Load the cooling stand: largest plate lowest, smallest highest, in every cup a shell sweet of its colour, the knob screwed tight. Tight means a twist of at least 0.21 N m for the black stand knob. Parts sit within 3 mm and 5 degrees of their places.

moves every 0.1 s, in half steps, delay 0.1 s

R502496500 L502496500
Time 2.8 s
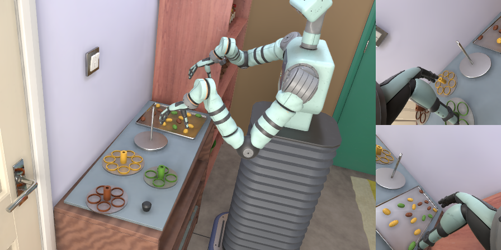C531 R535676657500600500402499522081t513490603i518589604m503590605e594664709 L509686563500600500598500478081t513510603i518411604m503410605e581693545

B500503500
R502498500 L502498500 B501510499
B503520498
B504531497
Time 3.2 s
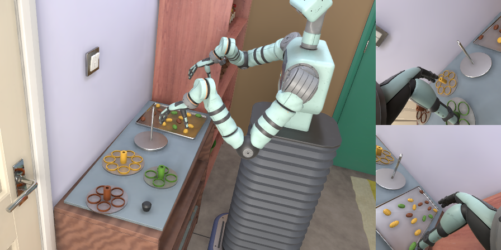C531 R535676655499600500402499522081t513490603i518589604m503590605e592664705 L508686561500600499597500478081t513510603i518411604m503410605e579693541

B505541496
B506548495
B507554495
B507560495
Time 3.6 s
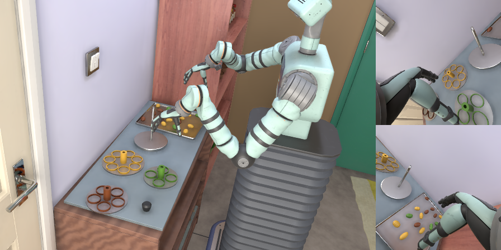C531 R529676638500600501403500523081t513490603i518589604m503590605e588664692 L501686544500600500597500477081t513510603i518411604m503410605e574693528

B508564494
B508566494
B508567494
B508566494
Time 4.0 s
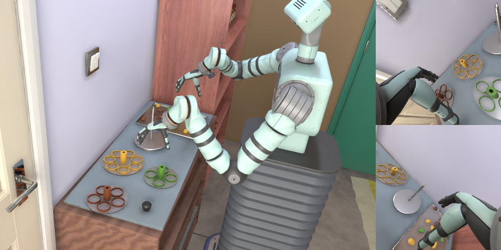C531 R519676610500600500403500525081t513490603i518589604m503590605e579664660 L489686517500600500597500475081t513510603i518411604m503410605e560693496

B508562494
B507558494
B507552495
B506544496
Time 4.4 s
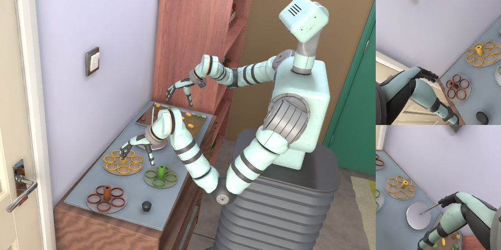C531 R510676589500600501404500527081t513490603i518589604m503590605e573664642 L479686497500600500596500473081t513510603i518411604m503410605e552693478

B504536497
B503527497
B502517498
hold
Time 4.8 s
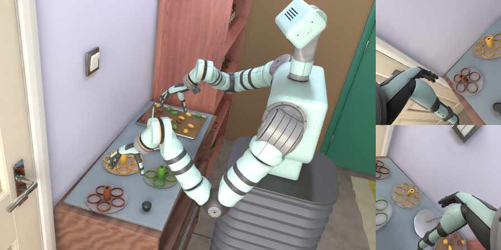C531 R505676577500600501404500528081t513490603i518589604m503590605e568664627 L473686484500600500596500472081t513510603i518411604m503410605e545693464

hold
hold
hold
hold
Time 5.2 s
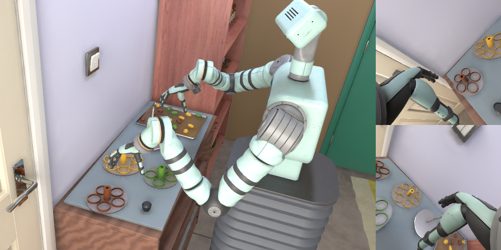C531 R506676577500600500404500528081t513490603i518589604m503590605e567664626 L473686485500600500596500472081t513510603i518411604m503410605e544693462

hold
R501498496
R505502505502498498500e506492511
R509510521501496496500e513474528
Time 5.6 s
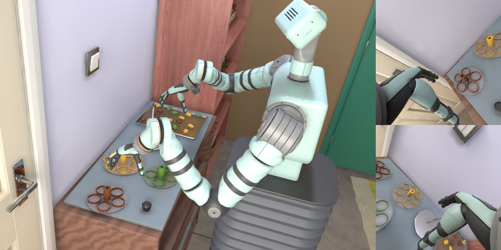C531 R505676577500600501404500527081t513490603i518589604m503590605e567664625 L473686484500600500596500472081t513510603i518411604m503410605e544693462

R511518535503494493500e523458547
R516524550503492491500e534442560
R520526564502490490500e547424568
R526524579500492490500e561410567
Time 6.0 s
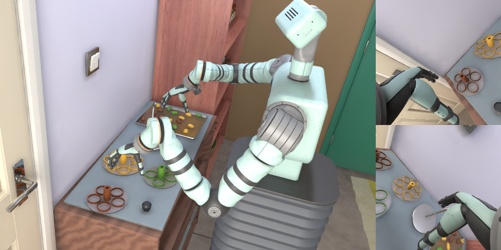C531 R509682588507600504402506521081t513490603i518589604m503590605e575651639 L473686485500600500596500472081t513510603i518411604m503410605e544694462

R529516595499494492500e575398563
R534508604497496494500e585392554
R537496608496498501500e593392540
R539486605495500505500e593398524
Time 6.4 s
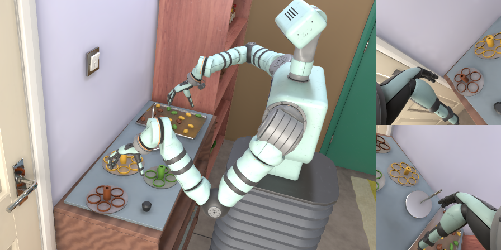C531 R516685610510599503402509517081t513490603i518589604m503590605e593628650 L473686485500600500596500472081t513510603i518411604m503410605e544693462

R539476597495502509500e588410509
R535470584496504511500e579428500
R531470566498504512500e566444494
R523476547500504510500e543458491
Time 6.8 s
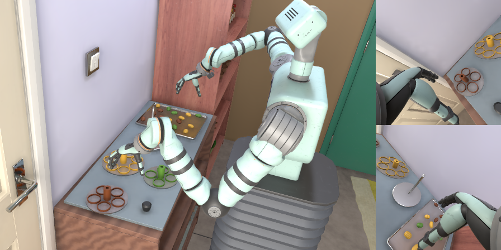C531 R523680628503600500402503519081t513490603i518589604m503590605e608614651 L473686485500600500596500472081t513510603i518411604m503410605e544694462

R514486524
hold
hold
R500498498
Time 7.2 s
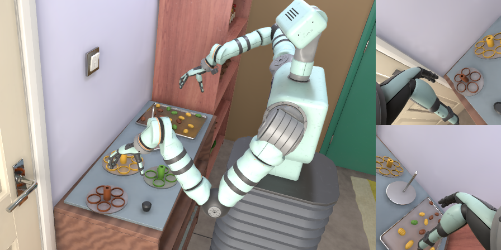C531 R525678633500600500402500520081t513490603i518589604m503590605e614608650 L473686485500600500596500472081t513510603i518411604m503410605e544694462

hold
L502496500
L498490512502502502500
L491480544509506505500e482490501
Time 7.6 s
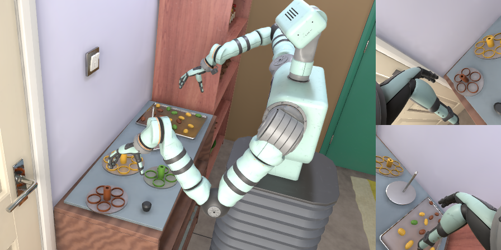C531 R525678633500600500402500520081t513490603i518589604m503590605e614608650 L473686485500600500596500472081t513510603i518411604m503410605e544693462

L483464586515512508500e465480499
L483448628522518509500e448470506
L495438661526524508500e435458510
L512436684527528506500e425446512
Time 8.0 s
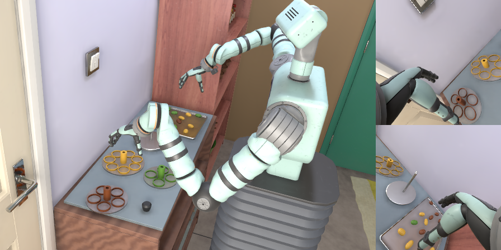C531 R525678633501600500402500520081t513490603i518589604m503590605e614608650 L470676513495599514591510460081t513510603i518411604m503410605e533687464

L532444693526528500500e419432513
L549460687523526492500e417420513
L556484665518520487500e421408512
L551508634512510484500e427400511
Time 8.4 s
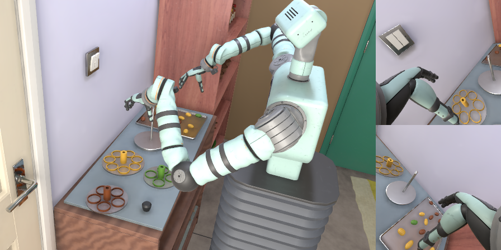C531 R525678633500600500402500520081t513490603i518589604m503590605e614608650 L477668550502596528584514448081t513510603i518411604m503410605e519675467

L535528596507500481500e434394508
L507540560505490481500e444392505
L476540528503480483500e456390503
L449532500502474486500e467396499
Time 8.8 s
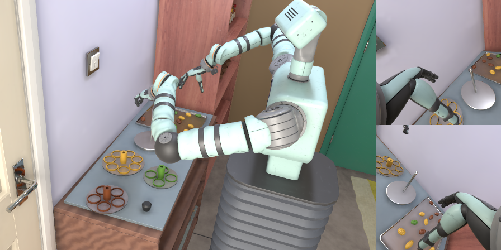C531 R525678633500600500402500520081t513490603i518589604m503590605e614608650 L482676569513594531587504451081t513510603i518411604m503410605e505652470

L432518480504470489500e476402500
L424504469505468495500e485416494
L428494465506472497500e491432495
L442490468506478499500e495450497
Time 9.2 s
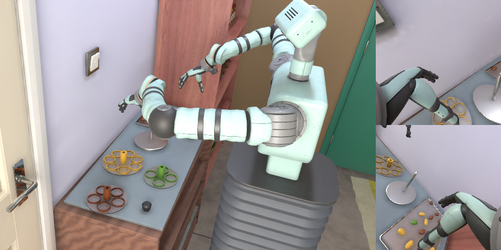C531 R525678633500600500402500520081t513490603i518589604m503590605e614608650 L467679565511592537596499471081t513510603i518411604m503410605e499631469

L462488478504486501500e498468500
L482490489502492502500
hold
hold
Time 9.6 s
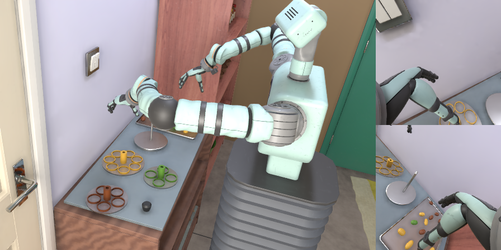C531 R525678633500600500402500520081t513490603i518589604m503590605e614608650 L460678562508591540598500481081t513510603i518411604m503410605e499623468

L504498497
hold
R501500496 L502502498e499514504
R501512496e500522502 L502514498e498540498
R502528498e498540502 L502530498e495566497
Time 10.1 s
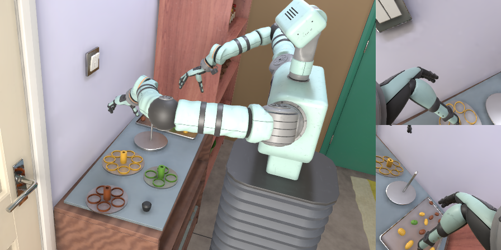C531 R525679633500600500402500520081t513490603i518589604m503590605e614608650 L460679562508591540598500481081t513510603i518411604m503410605e499625468

R500542498e496548503 L502542498500500498500e495580497
R500550498e494550503 L500552498e495586497
R500546498e496548503 L499550496e495580497
R502536498500500500500e496540503 L502536498e493564497
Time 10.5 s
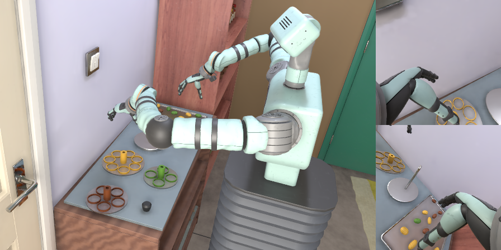C531 R525688633501600500402501520081t513490603i518589604m503590605e613618651 L460689562509591540598499480081t513510603i518411604m503410605e498641467

R504532497e496534501 L504530497e492556499
R504536497e496538501 L504536497e492564499
R502538498e494540501 L502540498e492568499
R500536498e494536501 L500538498e492566499
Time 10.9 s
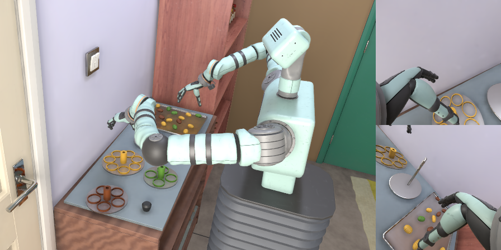C531 R525698633501600500402501520081t513490603i518589604m503590605e613626651 L460698562509591540598499480081t513510603i518411604m503410605e496655467

R502534498e494534501 L500534498e492566499
R503534495e496532499 L502532498e492568499
R504526497e495524497 L503526495e492568501
R502512498e497514496 L503512495500500502500e494554503
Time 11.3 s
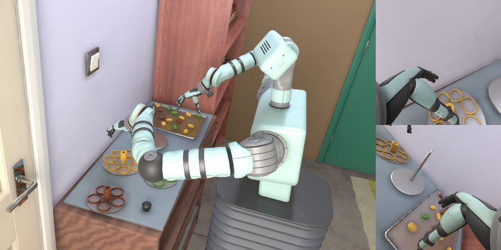C531 R525706633501600500402501520081t513490603i518589604m503590605e612633651 L460707562509591540598499480081t513510603i518411604m503410605e494670466

R502500498500500502500 L504498497e501530504
Le503510504
R504496497
hold
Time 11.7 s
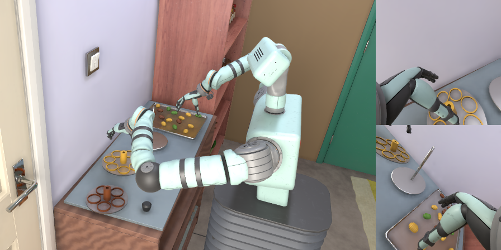C531 R525708633500600500402500520081t513490603i518589604m503590605e613634649 L460708562508591540598500481081t513510603i518411604m503410605e494677466

hold
R502520498t500504501i500496501m500496500 L500514498t500496501i500504501m500504500
R501544496t500510501i500490501m500490500 L502530498t500490501i500510501m500510500
R502562498502500500500t500511501i500488501m500488500 L502542498t500489501i500512501m500512500
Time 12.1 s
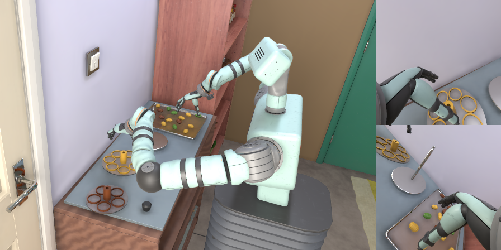C531 R525711633500600500402500520081t513492604i518587605m503588605e611637651 L460710562508591540598500480081t513508604i518413605m503412605e494679466

R504570497t500513500i500488500m500488500 L501548496t500487500i500512500m500512500
R504560497t500511500i500489500m500488500 L501536496t500489500i500511500m500512500
R504544497t500511500i500489500m500488500 L502520498t500496500i500502500m500502500
R502526498t500502500i500497500m500495500 L502508498t501481498i500512499m500508499
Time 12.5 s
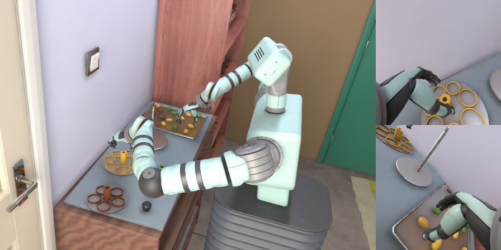C531 R525724633500600500402500520057t513505605i518573606m503575605e609645653 L460719562508591540598500480056t513495605i518427605m504426605e496683466

R502514498t500513499i500494499m500497499 Lt500496500i500503500m500504500
R502506498t500501500i500498500m500498500 Lt500487499i500508500m500506500
Rt500504500i500496500m500495500 Lt499505500i500498500m500501500
Rt501509499i500492500m500495500
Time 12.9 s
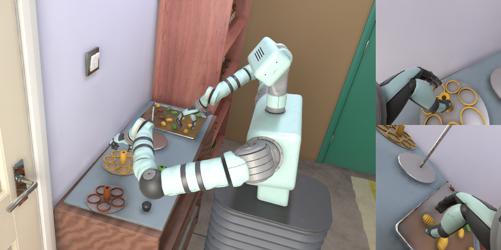C531 R525729633500600500402500520040t513514604i518566605m504568605e609649653 L460720562508591540598500480040t513485604i518434605m504432605e496684466

Rt502527493i500482496m500491498
Rt500504500i500497500m500498500
Rt499493501i500506501m500501501
R502494498i500510502 L503496495
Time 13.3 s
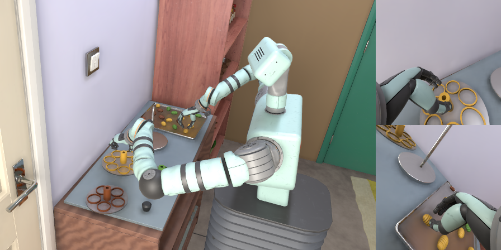C531 R525729633500600500402500520014t514530602i518553604m504560604e609649653 L460720562508591540598500480044t512489604i518432605m504432605e496684466

R503494495 L503494495
Rm500501500
hold
hold
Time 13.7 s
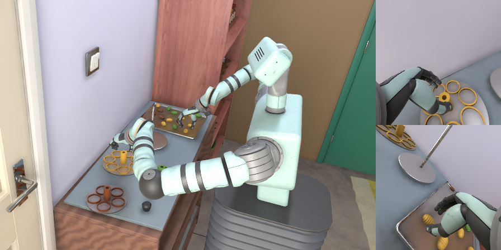C531 R525728632500600500402500520035t512516604i518563606m503564606e609649653 L460720561508591540598500480045t512489604i518432605m504432605e496684466

hold
R502496498 L502512498500502500500t500495500i500505500m500505500
L502526498
L501530496t500495500i500505500
L502528498t500496500i500505500m500504500
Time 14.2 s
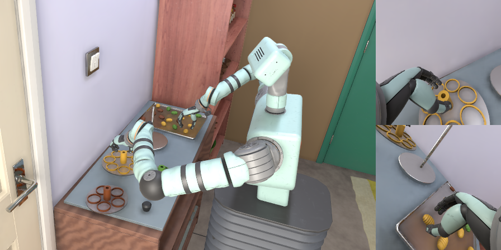C531 R525728632500600500402500520035t512516604i518563606m503564605e609648653 L460724561509591540598500480037t512486604i518436605m504436605e497686466

L502524498t500496500i500505500m500504500
L502516498i500505500m500504500
L502506498t500497500i500505500m500504500
Lt500497500i500505500m500504500
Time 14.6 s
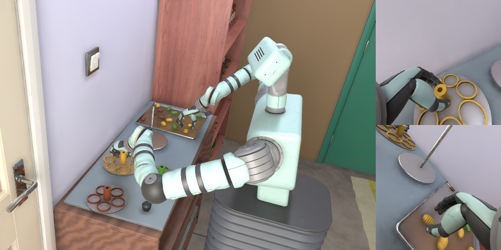C531 R525728632500600500402500520035t512516604i518563606m503564605e609648653 L460728561508591540598500480029t512482604i518441605m504440605e498688466

Lt500496500i500505500m500504500
Li500505500m500504500
Lt500501500i500501500m500504500
Lm500504500
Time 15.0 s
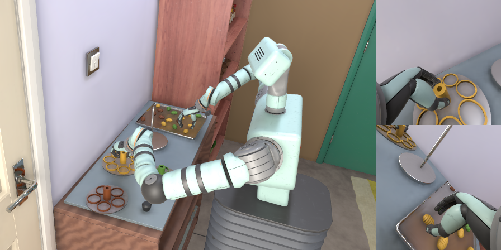C531 R525728632500600500402500520035t512516604i518563606m503564605e609648653 L460729561508591540598500480023t513480604i518445606m504444605e498688466

Lm500504500
Lt501493499i500505499m500500499
L502496498t501487498i500508498m500501499
L502492498t501490498i500506498m500500499
L502482498t501490498i499506498m500501499
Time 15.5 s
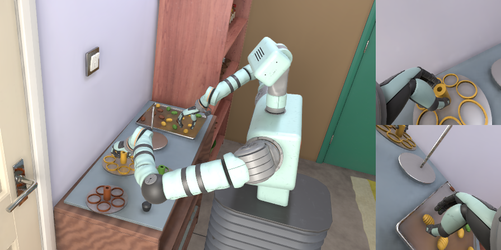C531 R525728632500600500402500520035t512516604i518563606m503564605e609648653 L460729561508591540598500480020t513480604i518447605m504446605e498688466

L502472498t501490498i499507498m500503499
L501464496t501488498i499509498m500504499
L501462496t502487497i500510497
L502472498t502485496i500511496m500504498
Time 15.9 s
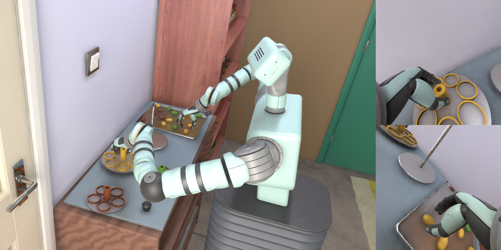C531 R525728632500600500402500520035t512516604i518563606m503564605e609648653 L460723561508591540598500480020t512479604i518447606m503446605e497686466

Lt502484495m500505498
Lt502483495i499512496m500506498
hold
L502494498
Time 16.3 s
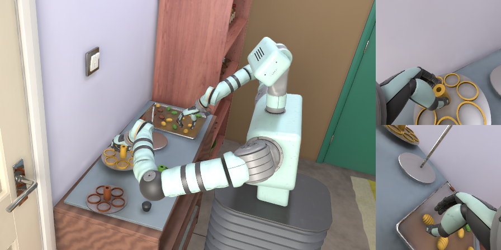C531 R525728632500600500402500520035t512516604i518563606m503564605e609648653 L460721561508591540598500480019t512478604i518448605m503446605e497685466

L504482497500502500500
L504466499500506500500
L505448503500512500500e488466502
L507432509500514500500e485456506
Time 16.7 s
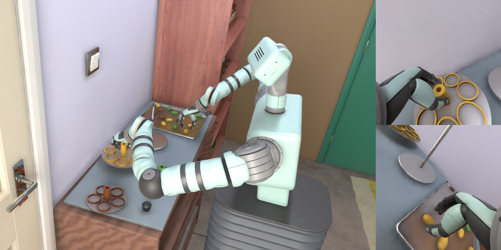C531 R525728632500600500402500520035t512516604i518563606m503564605e609648653 L460717562510592539597500476019t512478604i518448605m503446605e496683466

L513416518498514500500
L518408527498516498500
L522402537500516500500
L525402541500514500500
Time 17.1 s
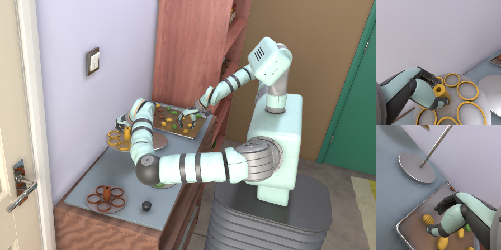C531 R525728632500600500402500520035t512516604i518563606m503564605e609648653 L464697568515592537593499464019t512478604i518448605m503446605e492670471

L527404542500514500500
L532410548500514500500t504483495
L535428557498512500500
L541448567500512500500
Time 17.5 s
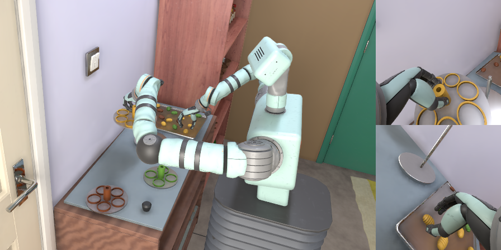C531 R525728632500600500402500520035t512516604i518563606m503564605e609648653 L469680578518592534590499456019t512478604i518448605m503446605e492661479

L543470570500512500500
L544488572500510500500
L543498570500510500500
L540500565500508502500
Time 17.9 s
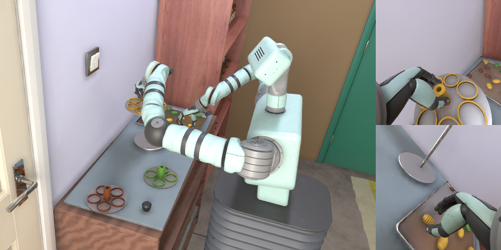C531 R525728632500600500402500520035t512516604i518563606m503564605e609649653 L479676594522592531586498448019t513478604i518448606m503447605e496655494

L534506551500506502500
L524512535502504500500
L513514516502504500500
L504510501
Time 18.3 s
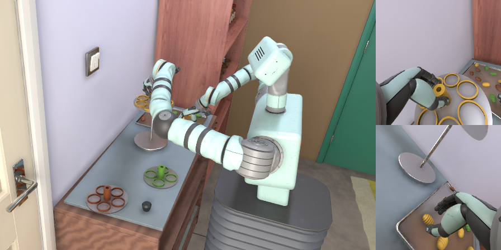C531 R525728632500600500402500520035t512516604i518563606m503564605e609649653 L485679605523593530583498444019t513478604i518448606m503447605e501655505

L502504498
hold
hold
L503494495t501483495i499513496
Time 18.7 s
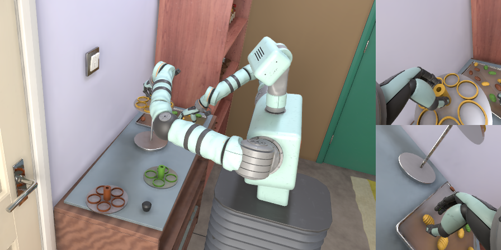C531 R525728632500600500402500520035t512516604i518563606m503564605e609649653 L485680605523592530583498444019t513478604i518448606m503447605e502656506

hold
hold
hold
hold
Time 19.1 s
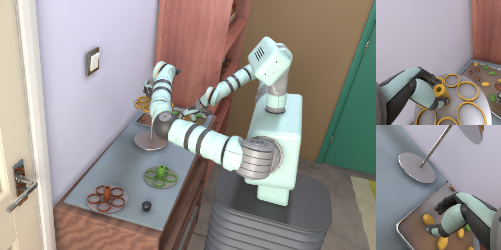C531 R525728632500600500402500520035t512516604i518563606m503564605e609649653 L485680605523592530583498444018t512478604i518448606m503446605e501656505

hold
hold
L501494496
hold
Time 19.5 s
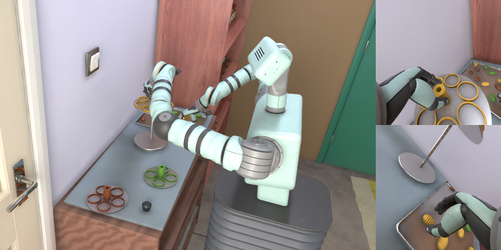C531 R525728632500600500402500520035t512516604i518563606m503564605e609649653 L485680605523592530583498444018t512478604i518448606m503446605e501656505

hold
hold
L502500498
L502506498
L502510498
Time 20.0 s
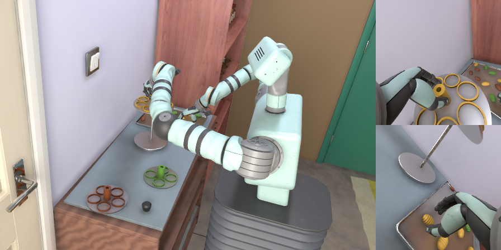C531 R525728632500600500402500520035t512516604i518563606m503564605e609649653 L485680605523592530583498444018t512478604i518448606m503446605e502656505

L502514498
L501518496t503483495i499513495m501506498
L503522495
L503526495
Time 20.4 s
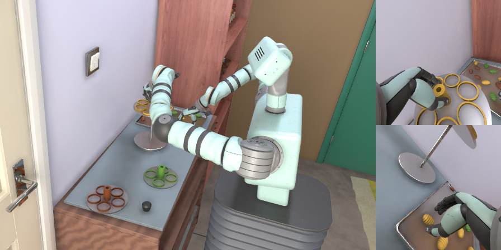C531 R525728632500600500402500520035t512516604i518563606m503564605e609649653 L485684605523592530583498444018t512478604i518448606m503446605e502659505

L503532495
L503546495
L502556498502500500500
L502564498
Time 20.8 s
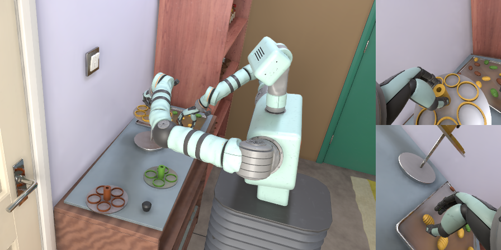C531 R525728632500600500402500520035t512516604i518563606m503564605e609649653 L485693605523592530583498444019t512478604i518448606m504446605e502664504

L501568496502500498500
L501568496
L503566495502500500500e508532499
L503560495
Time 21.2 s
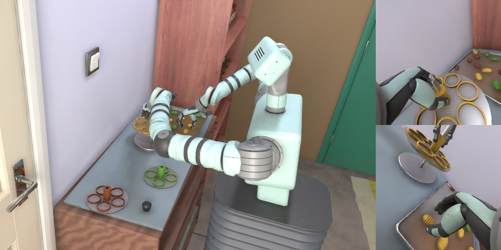C531 R525728632500600500402500520035t512516604i518563606m503564605e609649653 L485709605524592531583498444019t512478604i518448606m504447605e503673504

L501552496502498500500
L502540498t504483496
L502526498502500500500
L503516495
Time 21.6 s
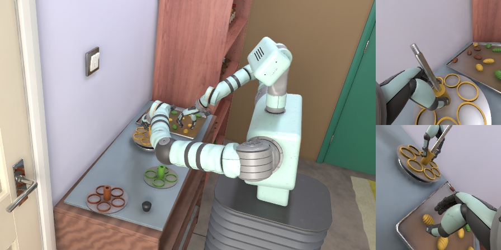C531 R525728632500600500402500520035t512516604i518563606m503564605e609648653 L485721605524592533583498444019t512479604i518448606m504447605e505679503

L501510496
L502506498
L502502498
hold
